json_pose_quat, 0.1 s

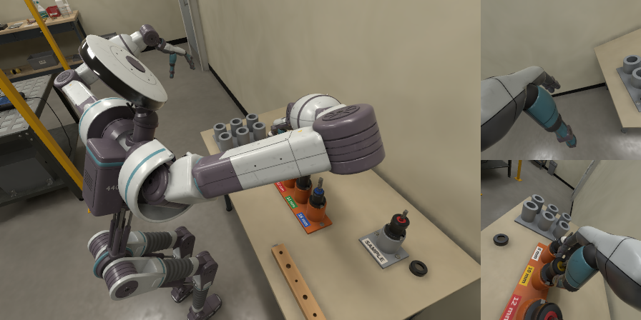R 637 -139 164, 0 -1 -100, 45 89 -1, 40, tips 19 26 153, 35 86 154, 9 86 154. L 603 586 331, 0 0 -100, -100 0 0, 119, tips 22 14 152, 30 -130 154, 6 -130 154. Camera -47 -740 916, 44 59 -68, 74 -66 -10
{"right": {"position": [0.637, -0.139, 0.164], "rotation": [0.001, -0.230, -0.973, 0.004], "gripper": 0.040, "thumb": [0.019, 0.026, 0.153], "index": [0.035, 0.086, 0.154], "middle": [0.009, 0.086, 0.154]}, "left": {"position": [0.603, 0.586, 0.331], "rotation": [0.000, 0.707, -0.707, 0.000], "gripper": 0.119, "thumb": [0.022, 0.014, 0.152], "index": [0.030, -0.130, 0.154], "middle": [0.006, -0.130, 0.154]}}

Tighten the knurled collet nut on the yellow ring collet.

{"right": {"position": [0.636, -0.137, 0.165], "rotation": [-0.004, -0.312, -0.950, 0.003], "gripper": 0.025, "thumb": [0.026, 0.059, 0.144], "index": [0.032, 0.070, 0.150], "middle": [0.009, 0.072, 0.149]}, "left": {"position": [0.603, 0.587, 0.330]}}
